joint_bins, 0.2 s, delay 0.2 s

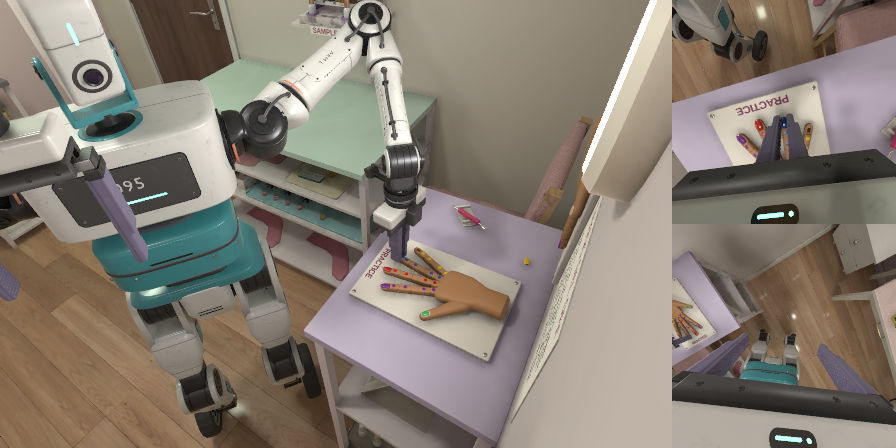R joints 151 9 -114 75 -30 98 -122, 372 -26 422, 0 0 -100, 0 -100 0, 128. L joints 49 123 -80 135 88 -57 -136, 185 470 35, 0 0 -100, -49 87 0, 12. Torso joints 379. Base. Camera 751 183 739, -70 18 -69, 32 94 -9

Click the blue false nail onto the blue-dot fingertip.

128 128 128 128 128 128 128 255 129 131 131 129 132 125 126 31 128 128 128 128
